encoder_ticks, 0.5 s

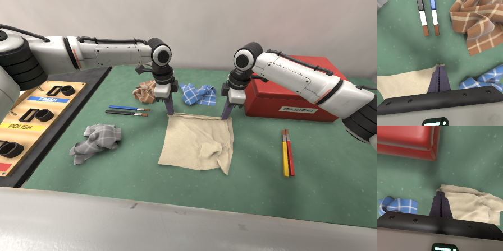R joints 76 24 -79 78 78 -91 -36, 530 -114 820, 0 3 -100, -100 1 0, 2. L joints 93 25 -105 78 97 -76 -39, 532 127 819, 0 -3 -100, 100 -1 0, 2. Torso joints 309. Base. Head 6 54. Camera 142 7 1268, 58 6 -81, 10 -99 0
2918,2319,1149,2938,2934,1007,1633,2,3105,2334,853,2940,3150,1186,1608,2,309,0,0,2048,2114,2667

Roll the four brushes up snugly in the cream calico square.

2922,2302,1137,2918,2921,995,1639,13,3104,2310,843,2919,3138,1172,1613,18,309,0,0,2048,2114,2667
